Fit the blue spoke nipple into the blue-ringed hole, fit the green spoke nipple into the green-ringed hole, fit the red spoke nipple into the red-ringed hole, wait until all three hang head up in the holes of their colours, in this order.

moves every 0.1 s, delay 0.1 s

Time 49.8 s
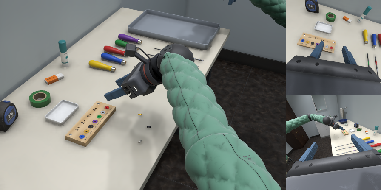C537 R564606521450507414414498550110e696668591 L486639437431566528538500592060e548589298

L513486495494500486500e497486509
L510490496495500489500e497490508
L507493497496500491500e497492507
L504496498
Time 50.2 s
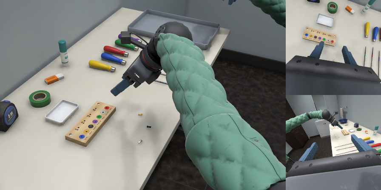C537 R564606521450507414414498550110e696668591 L490635436443579523538500592060e548584299

L502498499
hold
hold
hold
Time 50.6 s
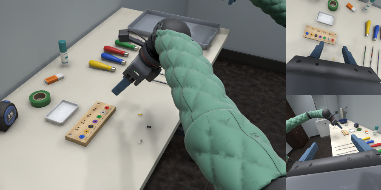C537 R564606521450507414414498550110e697668591 L491635435444580523538500592060e548584299

hold
hold
hold
hold
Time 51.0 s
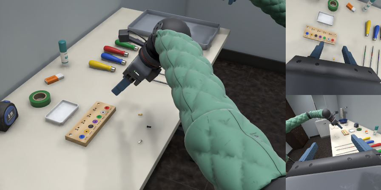C537 R564606521450507414414498550110e697668591 L491635435444580523538500592060e548584299

hold
hold
hold
hold
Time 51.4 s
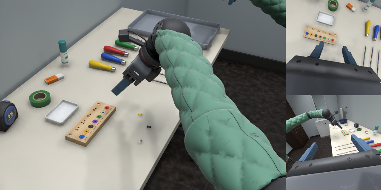C537 R564606521450507414414498550110e697668591 L491635435444579523538500592060e548584299

hold
hold
hold
hold
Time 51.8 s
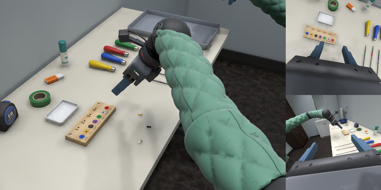C537 R564606521450507414414498550110e697668591 L491635435444579523538500592060e548584299

done
